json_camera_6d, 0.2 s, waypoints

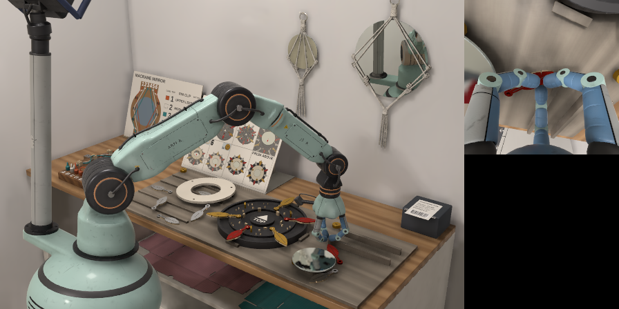R 282 253 1753, 1 93 38, 76 -25 60, 7, tips 0 -11 133, 10 6 133, -10 5 133. Base. Camera 950, -2 -92 -38
{"arm": {"position": [0.282, 0.253, 1.753], "rotation": [-0.652, -0.277, 0.705, 0.758, -0.254, 0.601], "gripper": 0.007, "thumb": [0.000, -0.011, 0.133], "index": [0.010, 0.006, 0.133], "middle": [-0.010, 0.005, 0.133]}, "base": [0.000, 0.000, 0.000]}

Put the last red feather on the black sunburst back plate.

{"arm": {"position": [0.283, 0.261, 1.757], "rotation": [-0.653, -0.277, 0.705, 0.757, -0.255, 0.602], "gripper": 0.007, "thumb": [0.000, -0.011, 0.133], "index": [0.010, 0.006, 0.133], "middle": [-0.010, 0.005, 0.133]}, "base": [0.000, 0.000, 0.000]}
